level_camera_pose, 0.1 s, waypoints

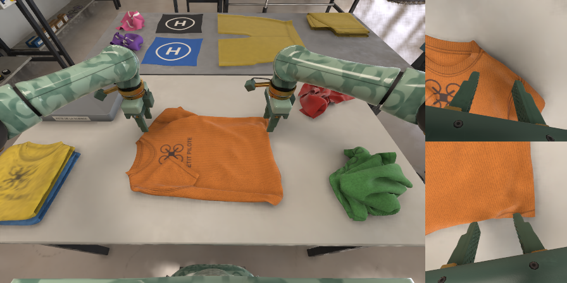R 186 455 411, 0 100 1, 0 -1 100, 50. L -220 456 412, 0 100 0, -1 0 100, 49. Base. Head 0 54. Camera 516, 0 81 59, 100 0 0
R547614353500600501500499600050 L445614353500600500499500600049 B500500500 E500500

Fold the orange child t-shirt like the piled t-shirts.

R545617353 L445617353500600500499500600049
